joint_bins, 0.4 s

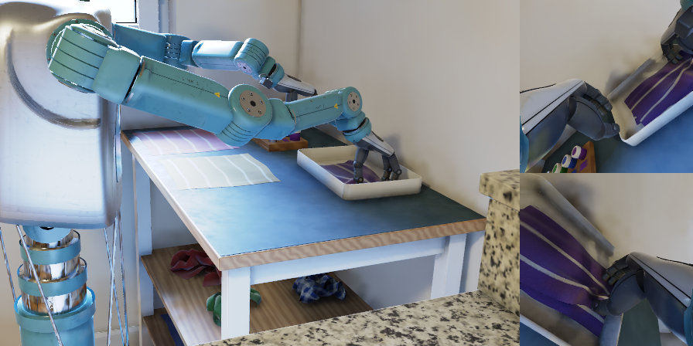R joints 74 0 -47 39 24 -61 30, 718 -88 21, -3 0 -100, 100 2 -3, 45, tips 15 18 124, 21 76 125, 4 79 125. L joints 83 34 -77 99 31 -74 69, 635 137 117, 21 0 -98, -98 -2 -21, 29, tips 15 -25 125, 21 -69 125, 4 -69 125. Torso joints 246. Base. Camera 34 -1385 508, 29 91 -31, 96 -29 2

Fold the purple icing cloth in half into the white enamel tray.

126 130 128 134 127 125 130 128 128 127 128 128 129 128 129 126 128 128 128 128 128 128 128 128 77 128 128 128 128 128 128 128 128 128 128 128 128 128
